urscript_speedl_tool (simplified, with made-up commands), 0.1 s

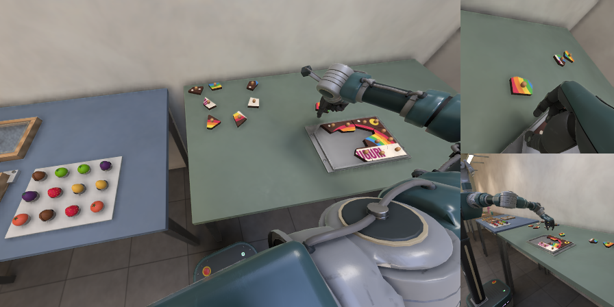R 361 502 499, 2 100 1, 78 -2 63, 14, tips 15 26 124, 15 67 126, 6 43 73, -10 39 65, -21 39 59. Base. Head -22 58. Camera 571, 0 85 52, 100 0 0

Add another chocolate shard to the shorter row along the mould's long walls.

speedl(in_tool([0.214, -0.125, -0.001, -0.09, 0.03, -1.03]), a=5)
rq_move(219)
set_thumb([0.000, 0.000, 0.000])
set_index([0.000, 0.000, 0.000])
set_middle([0.000, 0.000, 0.000])
set_ring([0.001, 0.010, 0.009])
set_little([0.000, 0.000, 0.000])
set_base([0.000, 0.000, 0.00])
set_head([0.00, 0.00])
